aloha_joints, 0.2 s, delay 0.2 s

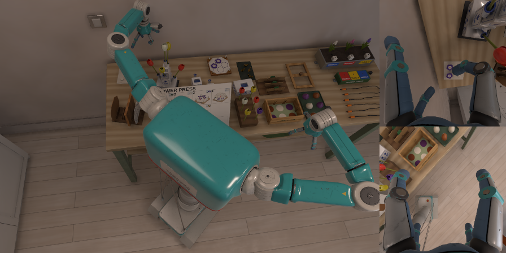R joints 84 85 -66 127 91 -82 -162, 418 -304 355, 34 -1 -94, -66 -71 -23, 126, tips 0 -80 119, 80 0 119, 0 80 119, -80 0 119. L joints 51 93 -59 62 -78 85 -114, 389 693 250, -1 0 -100, -12 -99 0, 48, tips 0 31 111, 93 0 112, 0 -31 112, -96 0 108. Torso joints 586. Base. Camera -344 -184 1390, 37 26 -89, 64 -77 4
[0.888, 1.618, -1.030, 1.089, -1.365, 1.477, -1.998, 0.38, 0.000, 0.031, 0.111, 0.093, 0.000, 0.112, 0.000, -0.031, 0.112, -0.096, 0.000, 0.108, 1.472, 1.479, -1.148, 2.220, 1.580, -1.436, -2.836, 1.00, 0.000, -0.080, 0.119, 0.080, 0.000, 0.119, 0.000, 0.080, 0.119, -0.080, 0.000, 0.119, 0.586, 0.000, 0.000, 0.000]

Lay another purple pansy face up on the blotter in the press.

[0.610, 1.624, -1.069, 1.101, -1.242, 1.190, -2.049, 0.38, 0.000, 0.031, 0.111, 0.096, 0.000, 0.109, 0.000, -0.031, 0.111, -0.096, 0.000, 0.109, 1.472, 1.479, -1.148, 2.221, 1.579, -1.436, -2.835, 1.00, 0.000, -0.079, 0.120, 0.080, 0.000, 0.119, 0.000, 0.081, 0.119, -0.080, 0.000, 0.119, 0.586, 0.000, 0.000, 0.000]
